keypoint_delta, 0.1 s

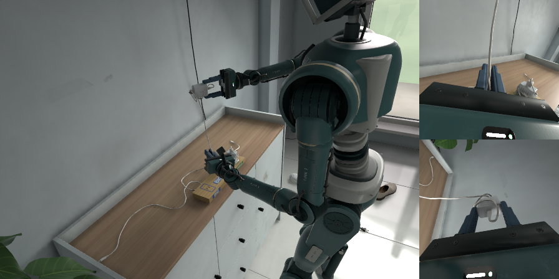R -45 416 1112, -89 1 -45, -1 -100 0, 50. L -56 667 1044, -44 -1 90, 89 13 44, 9. Base. Camera 809, -4 50 86, 100 8 0

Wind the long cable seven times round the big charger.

R500500500500490499500510500 L502504496504501502496499498
